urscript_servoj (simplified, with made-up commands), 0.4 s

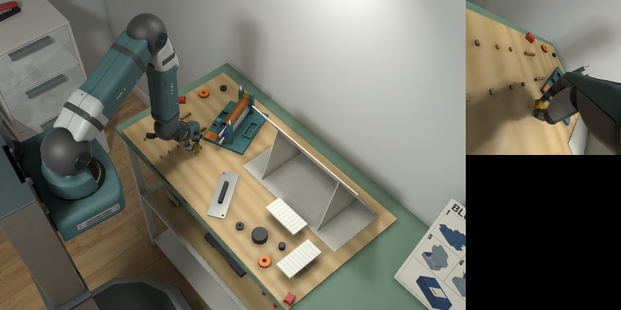R joints -21 61 123 -42 -16, 471 160 45, 9 -14 -99, 83 55 0, 7, tips 16 32 125, 15 62 126, 6 45 63. Torso joints 855. Base. Camera -47 -895 1467, 33 52 -78, 83 -56 -2
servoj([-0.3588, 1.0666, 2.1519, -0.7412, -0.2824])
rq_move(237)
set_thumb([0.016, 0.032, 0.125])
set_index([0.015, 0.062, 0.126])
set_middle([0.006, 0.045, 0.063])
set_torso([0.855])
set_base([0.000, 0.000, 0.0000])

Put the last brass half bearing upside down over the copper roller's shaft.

servoj([-0.3378, 0.8258, 2.2310, -0.5811, -0.2778])
rq_move(255)
set_thumb([0.016, 0.046, 0.120])
set_index([0.017, 0.047, 0.121])
set_base([0.000, 0.000, 0.0003])
